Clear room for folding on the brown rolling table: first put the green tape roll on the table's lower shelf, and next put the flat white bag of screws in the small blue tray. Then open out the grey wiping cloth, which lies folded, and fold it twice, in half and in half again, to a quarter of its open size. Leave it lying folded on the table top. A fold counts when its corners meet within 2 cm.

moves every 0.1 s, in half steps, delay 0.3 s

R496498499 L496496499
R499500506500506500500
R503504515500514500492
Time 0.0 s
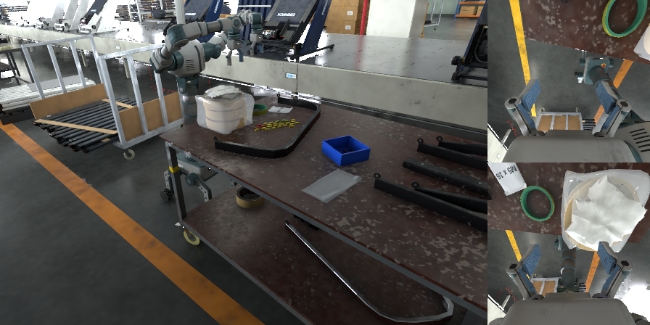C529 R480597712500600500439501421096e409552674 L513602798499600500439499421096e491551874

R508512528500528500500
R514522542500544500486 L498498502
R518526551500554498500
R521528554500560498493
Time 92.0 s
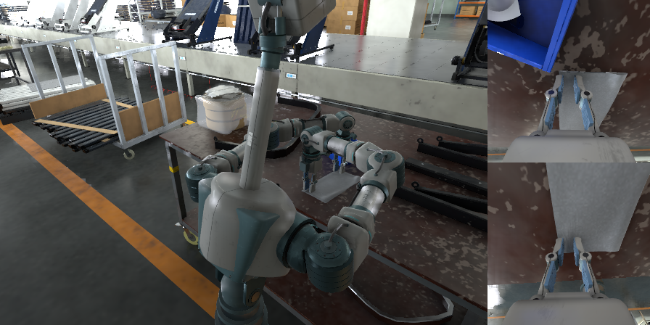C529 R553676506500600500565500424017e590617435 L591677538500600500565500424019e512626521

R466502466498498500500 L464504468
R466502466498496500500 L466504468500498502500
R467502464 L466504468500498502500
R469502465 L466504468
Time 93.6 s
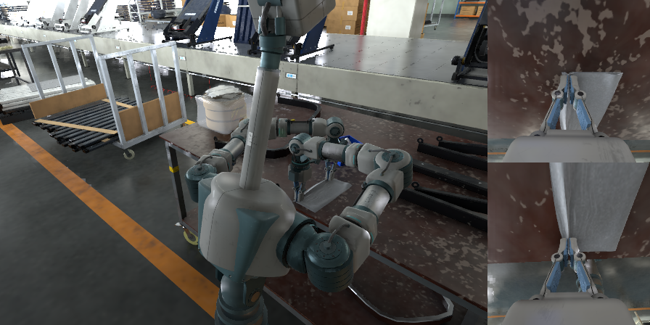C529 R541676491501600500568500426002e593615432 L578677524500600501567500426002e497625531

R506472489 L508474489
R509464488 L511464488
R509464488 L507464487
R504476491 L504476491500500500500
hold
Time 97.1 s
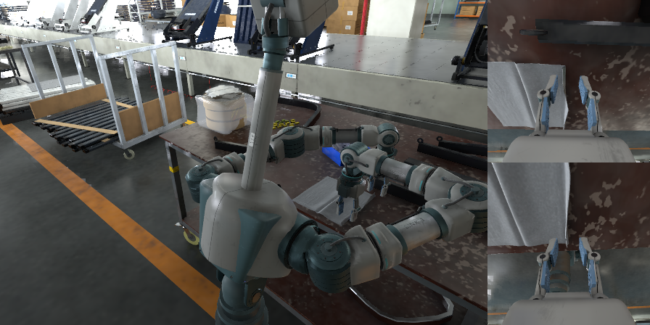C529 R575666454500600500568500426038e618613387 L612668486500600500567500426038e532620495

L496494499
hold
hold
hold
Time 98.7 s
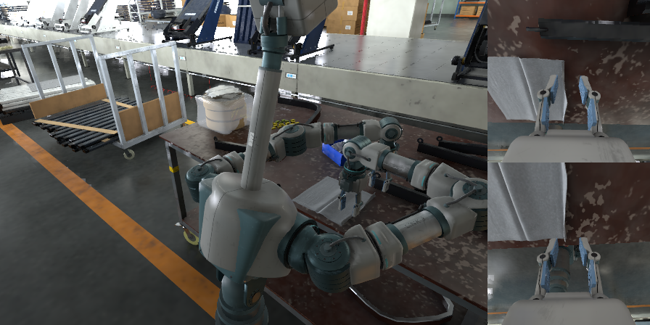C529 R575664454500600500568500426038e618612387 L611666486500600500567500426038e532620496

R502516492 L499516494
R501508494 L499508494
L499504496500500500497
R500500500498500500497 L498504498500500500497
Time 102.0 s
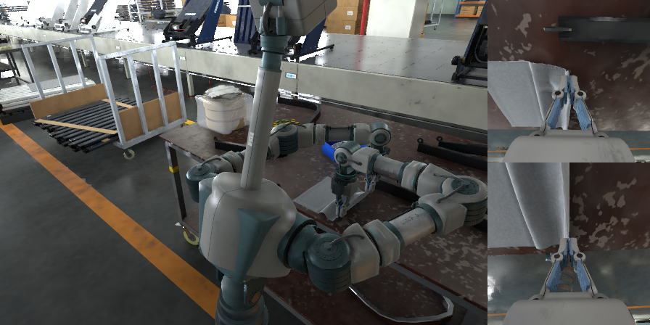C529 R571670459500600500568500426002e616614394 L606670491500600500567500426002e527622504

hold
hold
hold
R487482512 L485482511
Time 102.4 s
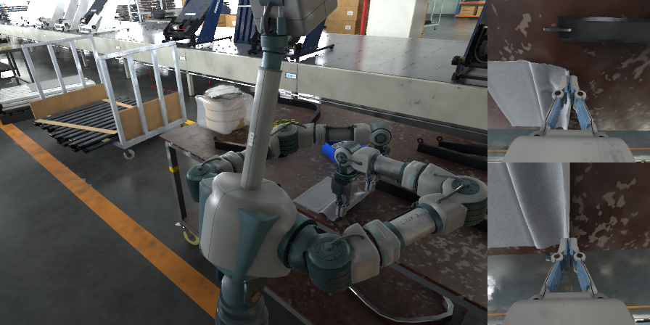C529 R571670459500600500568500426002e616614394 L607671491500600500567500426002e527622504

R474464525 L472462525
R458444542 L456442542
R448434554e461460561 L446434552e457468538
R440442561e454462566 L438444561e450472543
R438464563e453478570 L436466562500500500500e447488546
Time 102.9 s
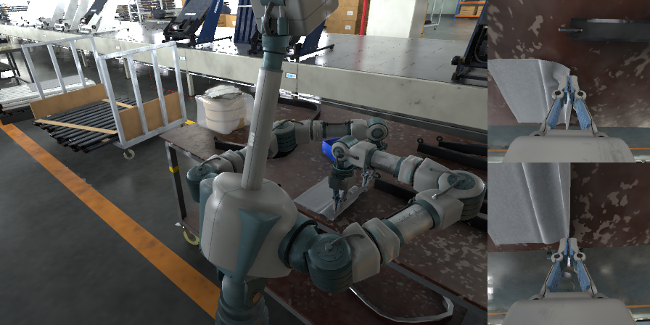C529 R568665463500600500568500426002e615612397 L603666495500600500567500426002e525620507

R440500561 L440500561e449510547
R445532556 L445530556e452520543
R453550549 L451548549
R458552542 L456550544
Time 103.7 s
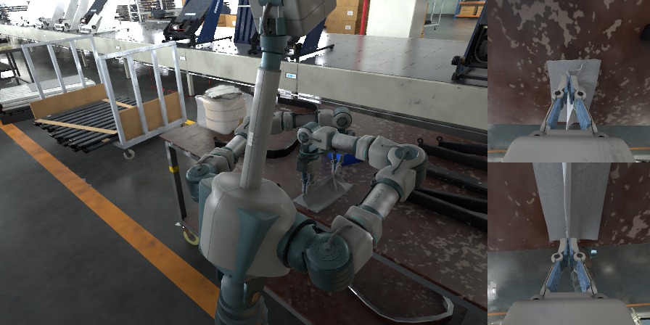C529 R545667488500600499568499426002e596609427 L580668520500600500567500426002e500621529

R491518506 L491516506500500500509
R496506501502500500527 L496504501500500500526
R500496498 L498496498
R501488496500500500507 L500488498502500500517
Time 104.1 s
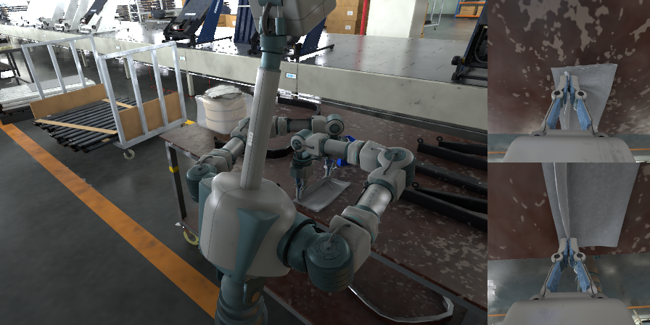C529 R541673491500600499568499426005e593613431 L577674523500600500567500426007e497624531

R501464496 L500462498
R501444496500504500500 L496440499500500500500
R500444492500522500500 L480430508500504500500e488468499
R501458488500542500500 L461434520500508500500
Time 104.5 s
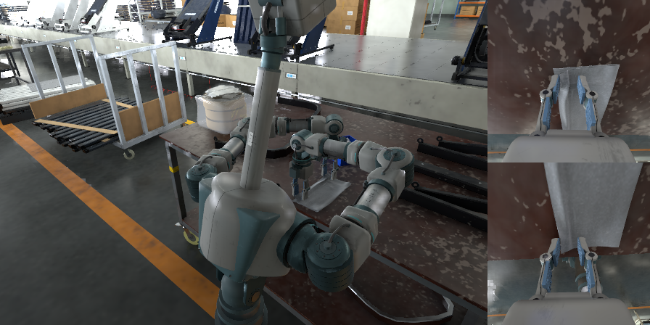C529 R541672491500600500568500426031e593613431 L577673524500600500567500426032e496624531

R501476484500560498500e501476488 L442442533500514500500
R502490480500574498500e503478486 L430450543500516500500
R503498478500580500500e506478483 L425452546500518500500
R505496478502582500500 L425452546500518502500
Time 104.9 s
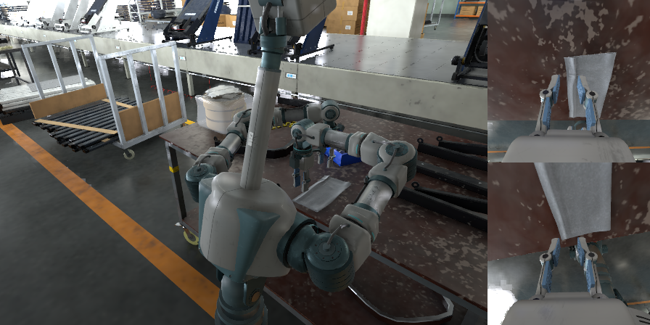C529 R542662489500600500544500410031e592605428 L569658529500600500562500422032e489617533

R503496478502582500500 L425454544500518502500
R503498478500582500500 L425452544500518502500e445486509
R505498478500582500500 L425452546500516502500e443472500
R505496477500578500500 L428454542502516500500e447474499
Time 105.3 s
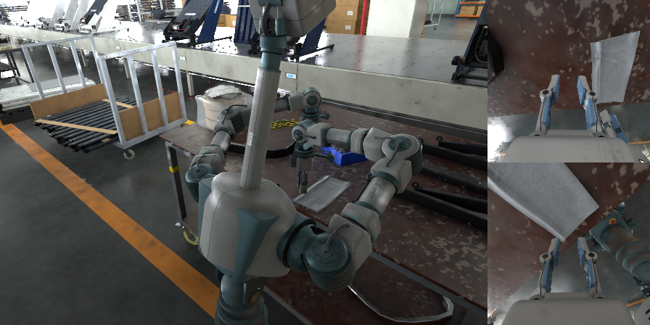C529 R542662486501600500492500400031e593601425 L555650538500600500553500415032e478615536

R504496480500564500500 L442462533502514500500e460482498
R501498486500546500500 L460472524500510502500e475482495
R502498492500526500500 L479484512e491488496
Le500496498
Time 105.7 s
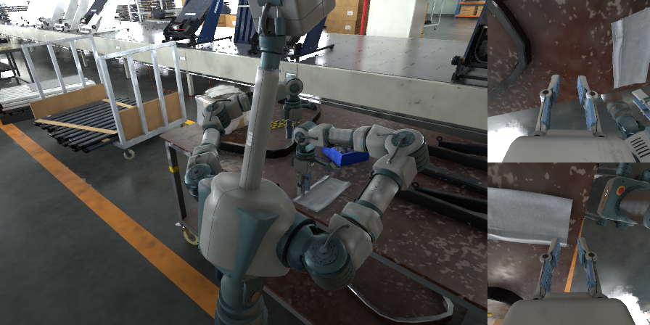C529 R543662482500600500438500422031e593596421 L539640548501600500541500409032e464610537

R500496498 L501496496502500500500
hold
hold
hold
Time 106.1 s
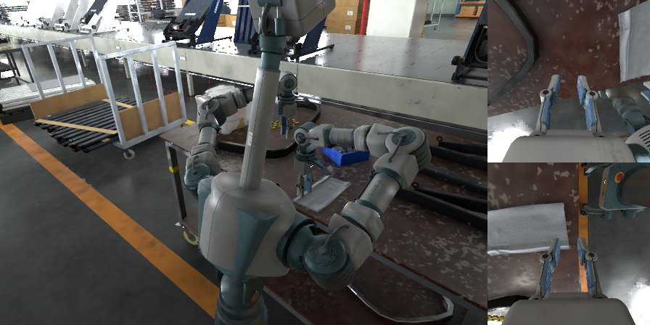C529 R543662481500600500426500433031e593594420 L536638551500600500539500408032e460607537

R501498496 L501496496
R501498494 L503496495
L505496495
R501496496
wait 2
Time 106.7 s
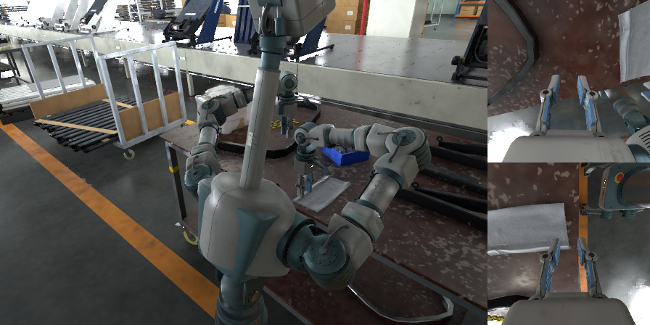C529 R543662480500600499426500433031e593594420 L536638551500600500539500408032e460607537

R509510506502496500500 L499496496
R519526514502492500500
R526542520500490500500
R525550519500490500500
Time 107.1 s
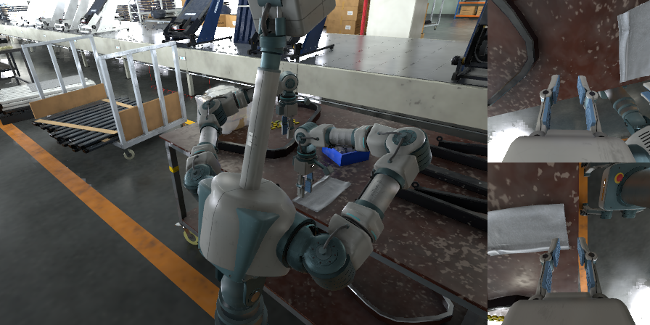C529 R543662480500600500426500432031e594594420 L536638551500600500539500408032e461607537

R514548511
R504536501
R500520498
R500508498
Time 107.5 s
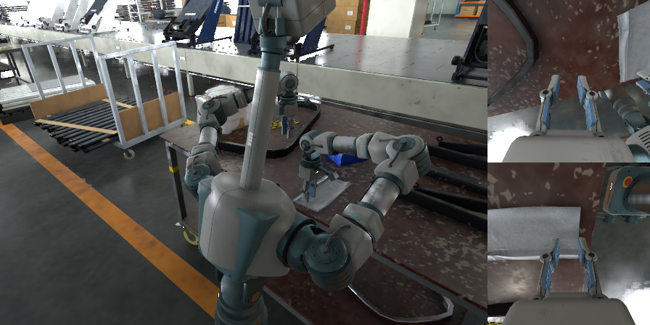C529 R548672485500600499431500427031e596600422 L536638551500600500539500408032e460607537

R500502498
hold
hold
R501504496500500500500 L500498498
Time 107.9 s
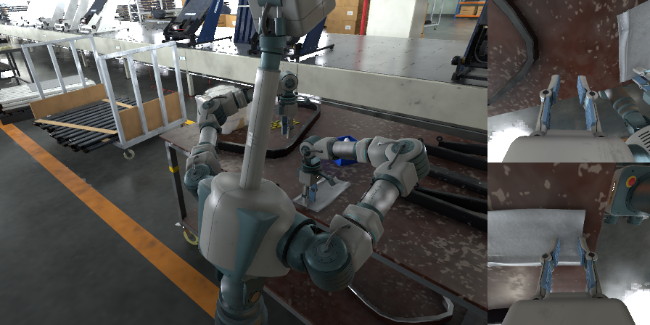C529 R549676485500600500431500427032e596603423 L536638551500600500539500408032e460607537

R500504498498500502492
R502504500
R506504501500500500490
R506504501500500498492
R505504503500500500490
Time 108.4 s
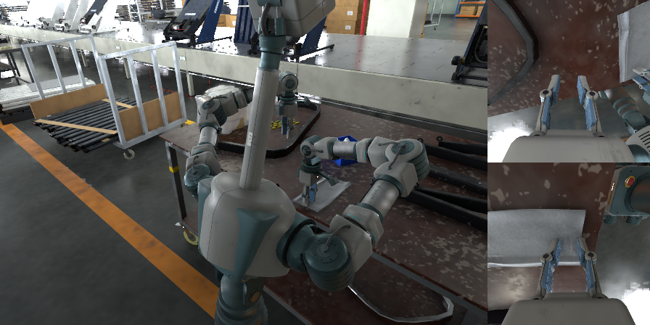C529 R549676486499600499431499427024e596604424 L536638551500600500539500408032e461607537

R507504504500500500500
R507504504500500500495
R507504506500500498495
R507504506
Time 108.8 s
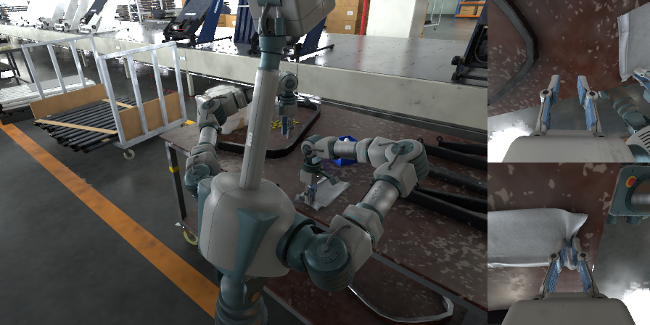C529 R550676487499600499431499427010e596604424 L536638551500600500539500408032e461607537

hold
hold
hold
R500502498
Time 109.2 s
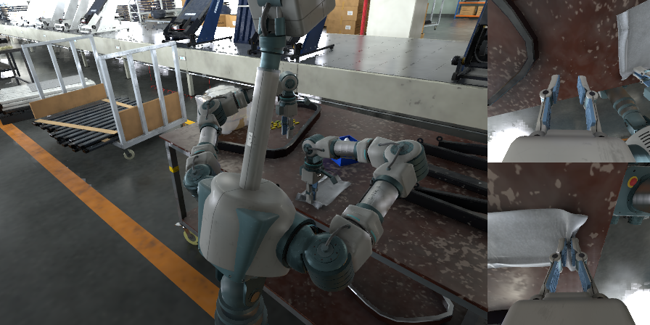C529 R551676488500600499431499427007e596605424 L536638551500600500539500408032e461607537

R502490500
R505476503e496488497
R505464503
R504462501
R502478498
hold
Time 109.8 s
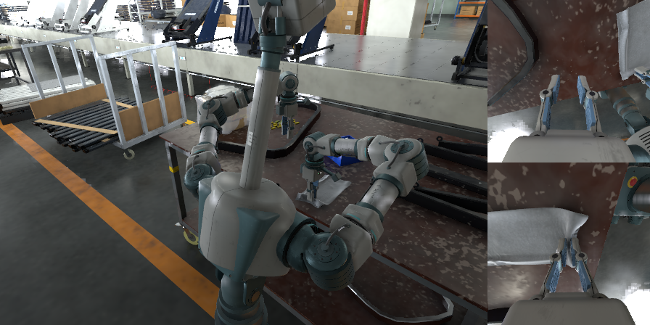C529 R552672489500600499431499427007e596602423 L536638551500600500539500408032e460606536

hold
R498496498
hold
hold
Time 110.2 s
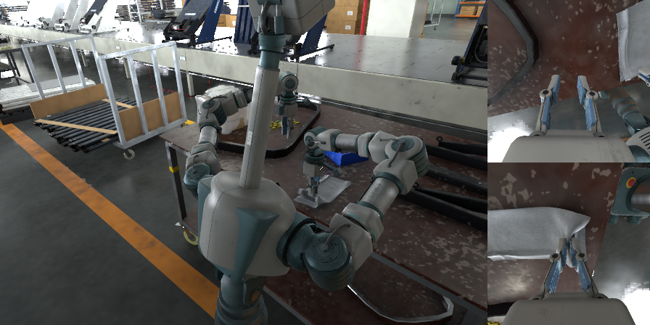C529 R553670489500600499431499427007e595601423 L536638551500600500539500408032e460607536

hold
R497512493
R496528491
R494532491
R492526490500500502506
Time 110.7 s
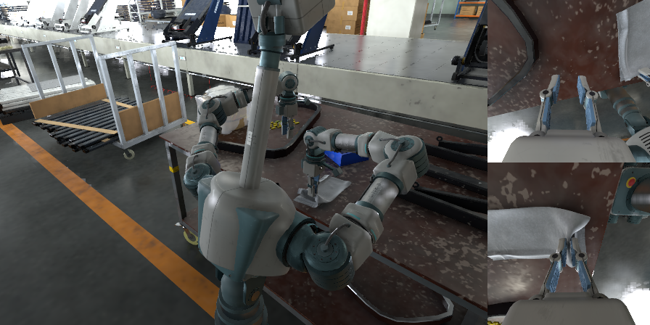C529 R552670489500600499431499427007e595601423 L536638551500600500539500408032e460606536

R492514490
R492502488500500500514
R492502488
R494502491500500500512
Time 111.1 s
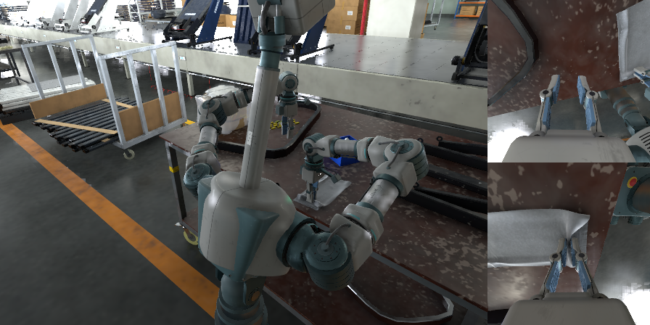C529 R551676488499600499431499427008e596604424 L536638551500600500539500408032e460607536

R494500491
R494494491
R496470491
R495444493
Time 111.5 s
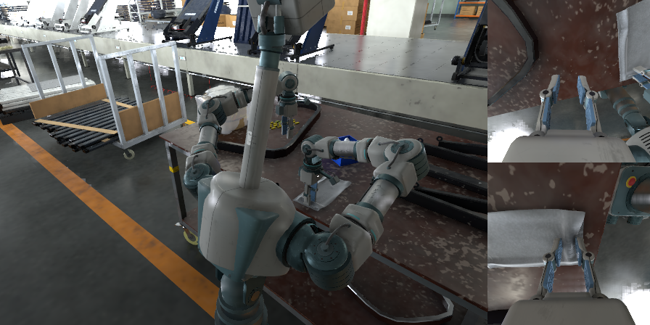C529 R549676486500600499431499427032e596603424 L536638551500600500539500408032e460607536

R488430487502500498500
R484436478e491466486
R487460483e493480492
R495484493e496496501
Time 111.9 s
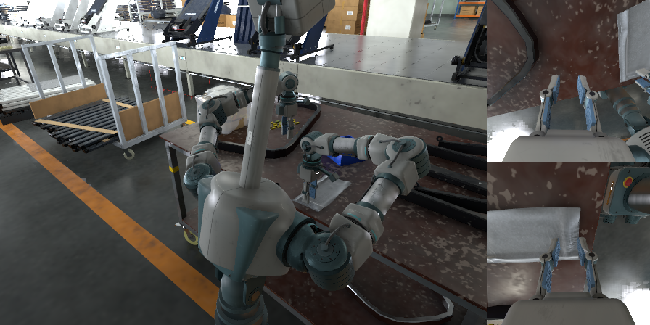C529 R549670485499600499431499427032e596601422 L536638551500600500539500408032e460607536

hold
hold
R509512508500500500503
R515528515500498500506
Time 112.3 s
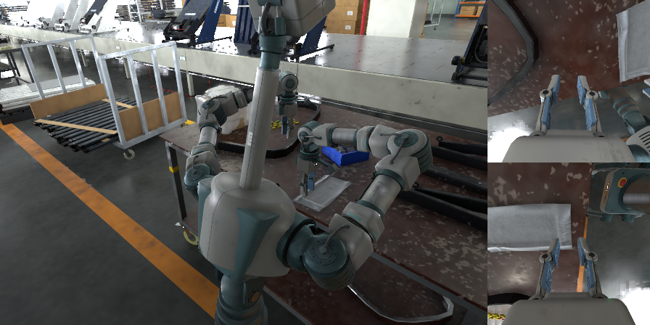C529 R546661482500600500431500427032e594595420 L536638551500600500539500408032e460607537

R520544521
R519552518
R510546510
R502534502
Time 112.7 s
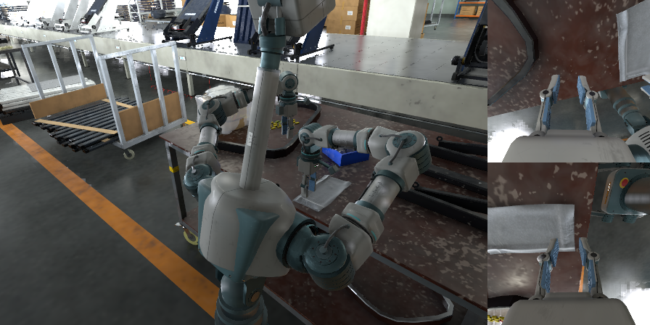C529 R548666485500600499432500427038e595599422 L536638551500600500539500408032e460607537

R500520498
R499510496
R501502496
hold
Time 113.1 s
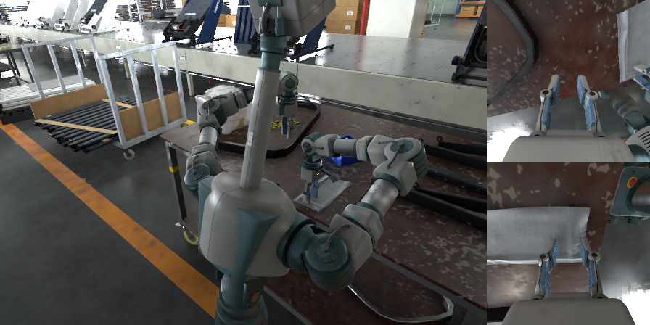C529 R550675488500600499432500427038e596603424 L536638551500600500539500408032e460607537

hold
R500504498
R500504498500498500492
R504506501
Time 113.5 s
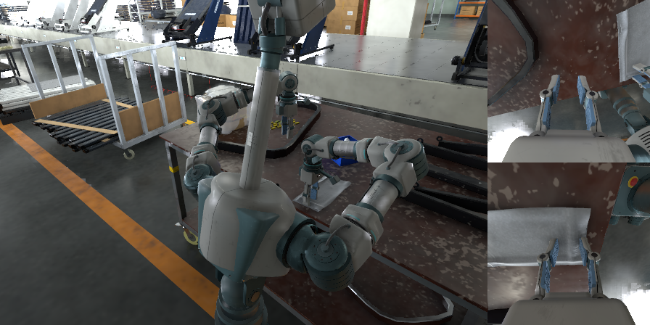C529 R550676487500600500432500427038e596604424 L536638551500600500539500408032e460607537

R505506503500500500490
R505506503500502500492
R507506504500500500490
R507508504500500500492
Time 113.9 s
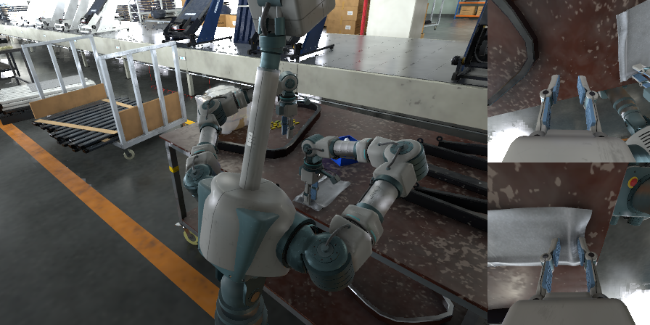C529 R551676488499600499432499426028e596604424 L536638551500600500539500408032e461607537

R507508504500500498491
R507508504
R507508504500500500495
R507508504500500500495
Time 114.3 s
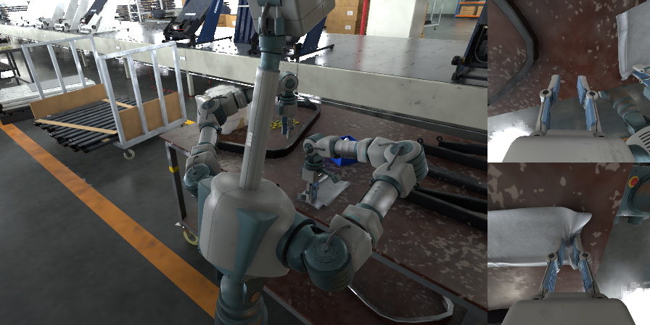C529 R552676489499600499432499427014e596605424 L536638551500600500539500408032e461607537

R507508504
hold
hold
hold
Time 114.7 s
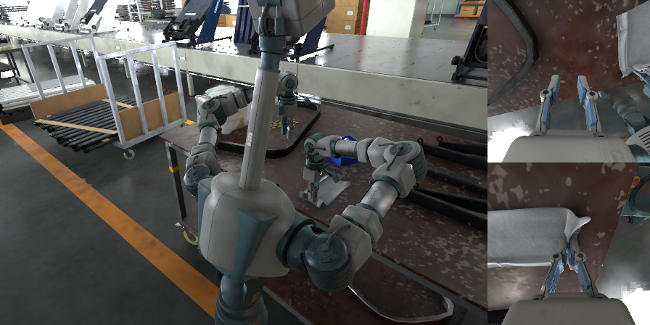C529 R553676490499600499432499427004e596606425 L536638551500600500539500408032e461607537

R502504498500500498490
R504492501
R505478503
R505466503
R504464503
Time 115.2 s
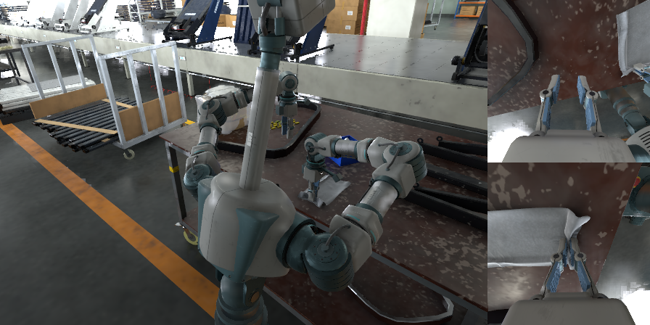C529 R553676491500600499432499427003e596606425 L536638551500600500539500408032e461607537

R502476500
hold
hold
hold
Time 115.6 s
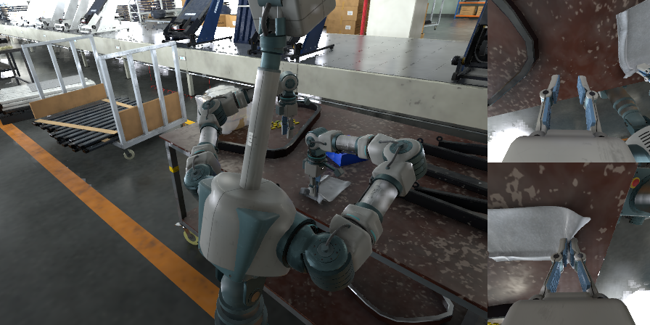C529 R555671492500600499432499427003e595603424 L536638551500600500539500408032e460607537

R512480511e493494503
R527462528
R540452545
R548454555502500498500
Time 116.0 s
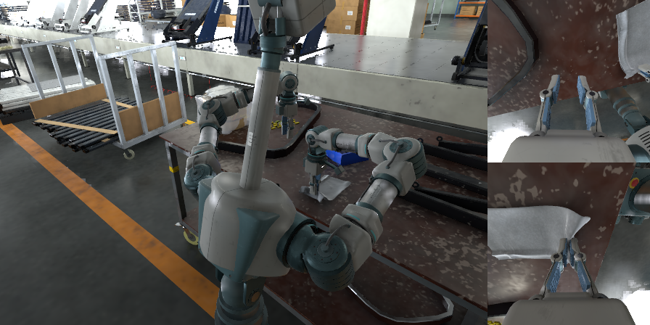C529 R555670492500600499432499426003e595603424 L536638551500600500539500408032e460607537

R551478558
R550508555
R545530548
R538538541
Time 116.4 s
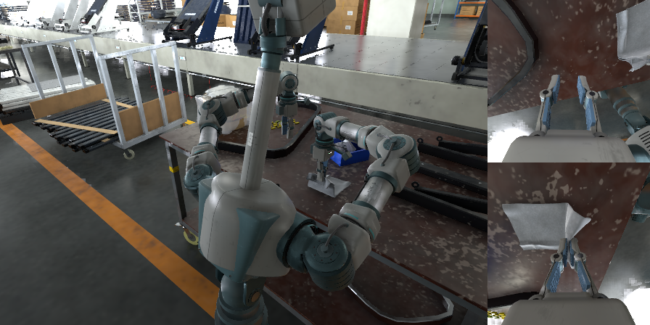C529 R566661505500600499432499427003e591603429 L536638551500600500539500408032e460607537

R530538531
R522532523502500498514
R514518513
R505508503500500500532
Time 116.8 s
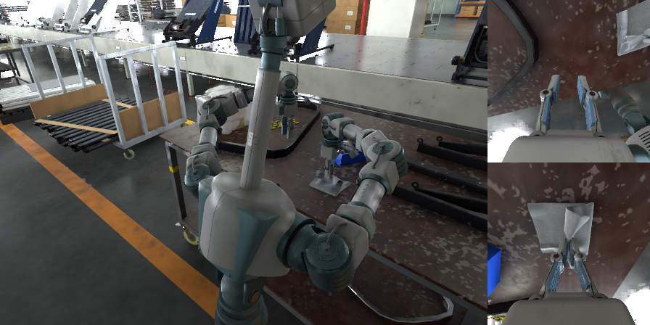C529 R574668514500600499432499427003e588611435 L536638551500600500539500408032e460607537

R502500500
R502496498502500498518
R500496498
R500496498500500500500
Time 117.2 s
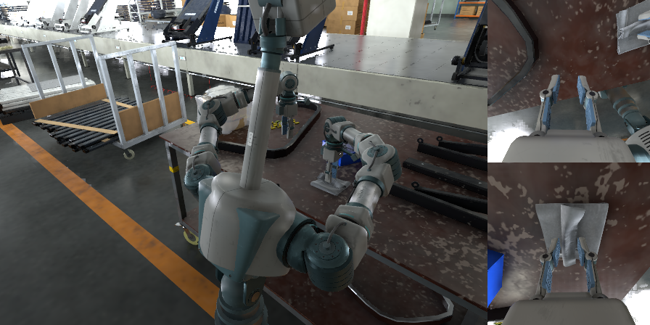C529 R576671517500600499432499427037e587613437 L536638551500600500539500408032e460607537

hold
hold
hold
R497494485500500500487
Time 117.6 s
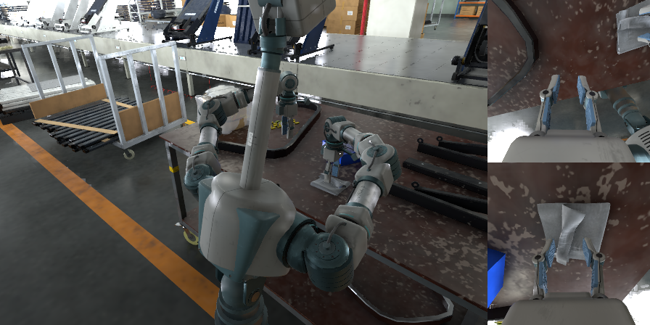C529 R577671517500600500432500427049e586613437 L536638551500600500539500408032e460607537

R496492473500500500460
R492488460
R489490453500500500460
R492502461
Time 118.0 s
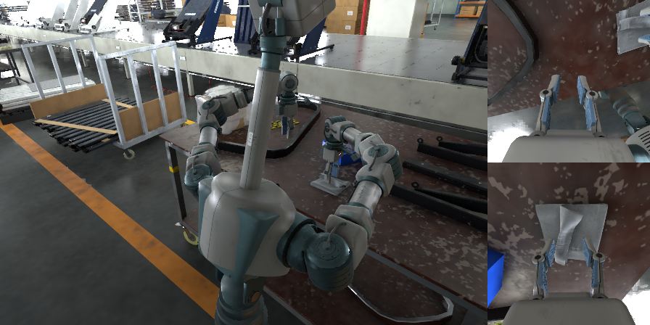C529 R576671516500600500432500426046e587613436 L536638551500600500539500408032e460607537

R495516474
R499524487
R499524494
R499518496e496510507
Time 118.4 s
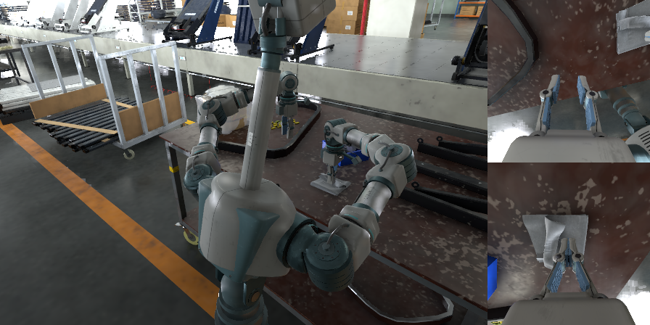C529 R574671508501600500432500426000e593610430 L536638551500600500539500408032e460607537

R499510496
R500500498502500500500
R500498498
hold
